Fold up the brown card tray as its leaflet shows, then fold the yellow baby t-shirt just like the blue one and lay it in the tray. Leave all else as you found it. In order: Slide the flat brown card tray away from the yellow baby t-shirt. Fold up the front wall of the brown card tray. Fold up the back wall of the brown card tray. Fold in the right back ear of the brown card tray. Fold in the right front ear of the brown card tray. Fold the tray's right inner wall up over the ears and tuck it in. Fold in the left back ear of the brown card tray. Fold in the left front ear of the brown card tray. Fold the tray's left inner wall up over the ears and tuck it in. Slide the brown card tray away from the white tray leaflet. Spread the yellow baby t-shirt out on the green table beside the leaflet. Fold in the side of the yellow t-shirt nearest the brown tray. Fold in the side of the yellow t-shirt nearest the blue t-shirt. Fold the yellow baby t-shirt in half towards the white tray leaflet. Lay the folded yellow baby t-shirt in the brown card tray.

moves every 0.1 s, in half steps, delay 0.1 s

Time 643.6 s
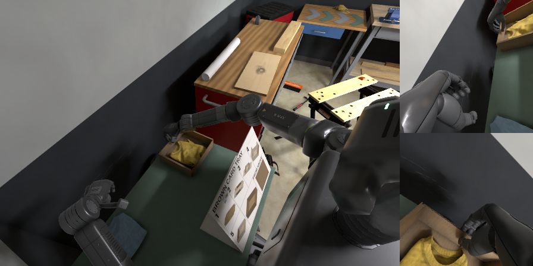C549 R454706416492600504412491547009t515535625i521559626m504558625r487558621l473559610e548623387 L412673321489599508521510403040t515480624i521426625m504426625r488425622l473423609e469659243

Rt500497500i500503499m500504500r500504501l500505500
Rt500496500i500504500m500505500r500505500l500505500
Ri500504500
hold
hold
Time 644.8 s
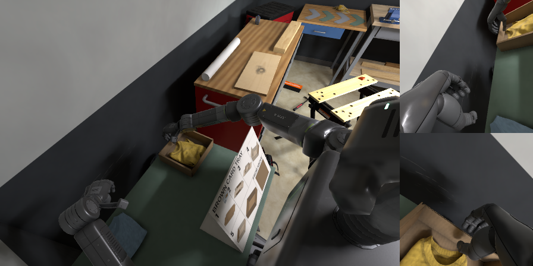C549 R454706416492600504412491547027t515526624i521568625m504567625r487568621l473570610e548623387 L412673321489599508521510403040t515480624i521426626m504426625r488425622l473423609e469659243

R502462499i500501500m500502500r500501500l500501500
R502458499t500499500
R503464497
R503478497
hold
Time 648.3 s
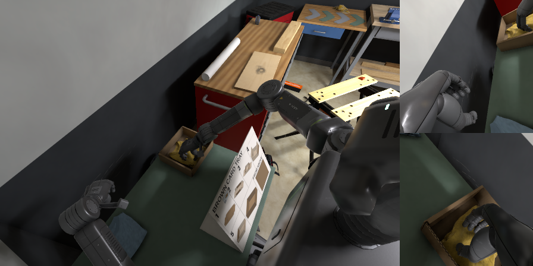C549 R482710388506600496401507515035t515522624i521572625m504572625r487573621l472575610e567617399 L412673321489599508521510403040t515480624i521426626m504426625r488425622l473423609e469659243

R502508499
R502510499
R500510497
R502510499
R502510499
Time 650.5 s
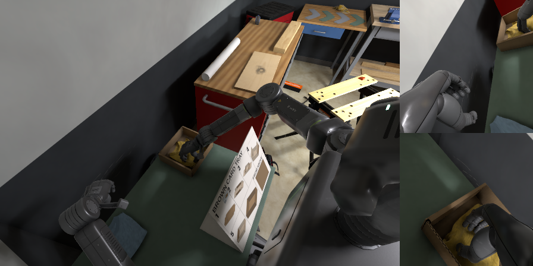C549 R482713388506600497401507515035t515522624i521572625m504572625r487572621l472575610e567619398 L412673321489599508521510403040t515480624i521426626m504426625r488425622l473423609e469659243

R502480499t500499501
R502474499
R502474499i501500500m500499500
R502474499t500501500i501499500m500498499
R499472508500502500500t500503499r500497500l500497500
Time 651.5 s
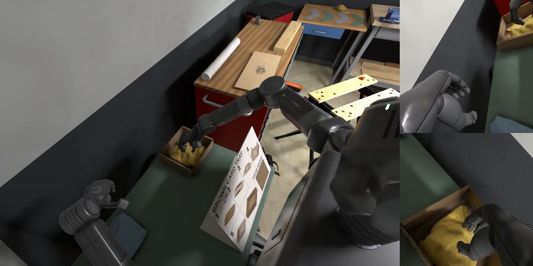C549 R480702401505600497402506520029t515526624i521570625m504570625r487569621l472571610e568612400 L412673322489599508521510403040t515480624i521426625m504426625r488425622l473423609e469659243

R489472566503508503500t500505499i500497499r500496500l500497500e496492498
R489472566501508502500t500502500i500496500m500497500r500498500e492494497
R489474557501506502500t500502501i500496500m500495500r500498500
R495486531t500501500i500499500m500499500
R501494510t500499500m500499500r500500501
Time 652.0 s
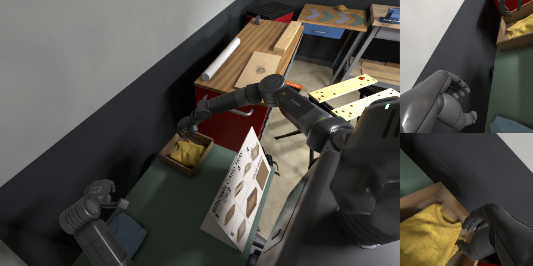C549 R476695418503600498403504526023t515528624i521565625m504566625r487566621l472568610e567611399 L412673322489599508521510403040t515480624i521426626m504426625r488425622l473423609e469659243

Rt500501500i500499500m500499500
Rt500505499i500497499m500498499
R502492496t500499500i500500501m500499500r500501500l500501500
R503476497i500501500m500501500
R504462499t500495501i500503501m500502501r500502499l500502500
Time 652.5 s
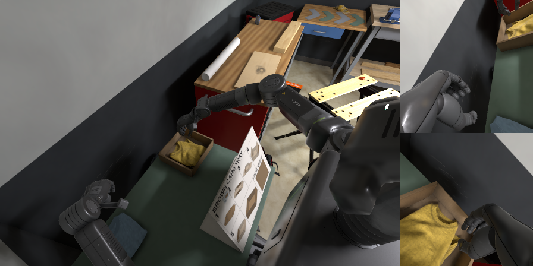C549 R477693418504600498404504526021t515529624i521565625m504565625r487567622l472568610e568610400 L412673322489599508521510403040t515480624i521426626m504426625r488425622l473423609e469659243

R504454499i500502500m500502500
R506454498501500502500t500496500i500505500m500504500r500504500l500504500
R507456499t500493500i500507500m500507500r500507500l500507500
R509460498t500497500i500503500m500503500r500503500l500503500e514474504
R510460496t500494500i500506500m500506500r500506500l501506499
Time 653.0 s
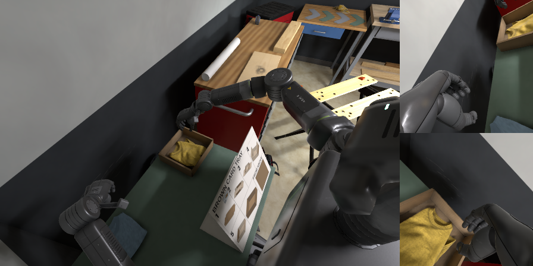C549 R478682418503600499403503526035t515522624i521572625m504572625r487573621l472575610e572604401 L412673322489599508521510403040t515480624i521426626m504426625r488425622l473423609e469659243

R510462496501500502500t500497500i500503500m500503500r500502500l501502499
R510462496t500492500i500508500m500508500r500508500l500508500
R511460498500500503500t500498500i500502500m500502500r500502500l500502500
R511460498t500493500i500506500m500506500r500506500l500505500
R510460496501500502500t500498500i500502500m500502500r500502500l500502500
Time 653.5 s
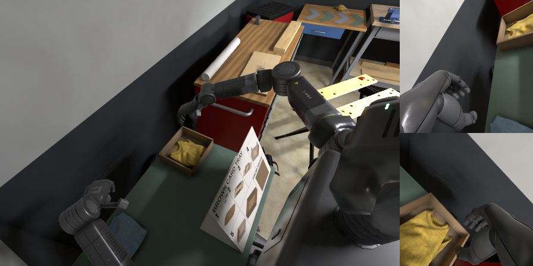C549 R480673418501600499403501526047t515516624i521578625m504578625r487578621l473580609e577599403 L412673322489599508521510403040t515480624i521426626m504426625r488425622l473423609e469659243

R509460498t500492500i500508500m500507500r500507500l500507500
R510462496t500498500i500502500m500502500r500502500l500502500
R510460496501500502500t500493500i500507500m500507500r500507500l500506500
R509466498t500490500i500510500m500510500r500510500l501506499e508482501
R506478498t500485500i500515500m500515500r500514500l501510497
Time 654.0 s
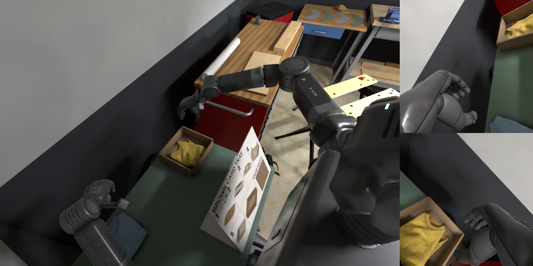C549 R483663418500600501403500526065t515507624i521587626m504587625r487588622l472590609e582595403 L412673322489599508521510403040t515480624i521426626m504426625r488425622l473423609e469659243

R503492497t500483499i500517499m500517500r500516500l500514494
Rt501486499i500513499m500514500r500514500
hold
Rl499505497
Rt500499500
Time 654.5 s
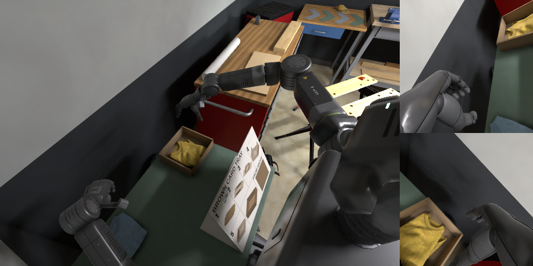C549 R483662418500600500403500526096t516489623i521604625m504606626r487606622l472602604e582594403 L412673322489599508521510403040t515480624i521426626m504426625r488425622l473423609e469659243

hold
hold
hold
hold
hold
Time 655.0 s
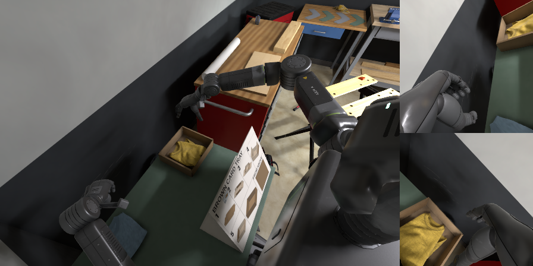C549 R483662418500600500403500526096t515488623i521604625m504606626r487606622l472602604e582594403 L412673322489599508521510403040t515480624i521426626m504426625r488425622l473423609e469659243

hold
hold
hold
hold
hold
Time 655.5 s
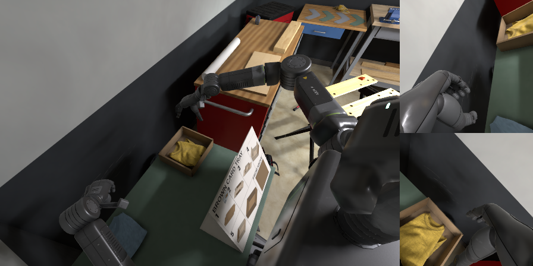C549 R483662418500600500403500526096t515488623i521604625m504606626r487606622l472602604e582594403 L412673322489599508521510403040t515480624i521426626m504426625r488425622l473423609e469659243

done
